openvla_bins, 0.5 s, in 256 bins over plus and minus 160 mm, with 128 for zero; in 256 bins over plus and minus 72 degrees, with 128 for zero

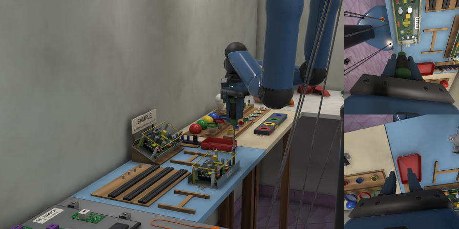R 243 16 2089, 1 97 24, -42 22 -88, 32. L 224 1 1841, 1 97 24, -75 -15 65, 31. Base. Camera 650, -1 -97 -24

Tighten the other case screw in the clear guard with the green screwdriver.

128 128 128 128 128 128 88 127 128 128 128 153 134 0 128 128 128
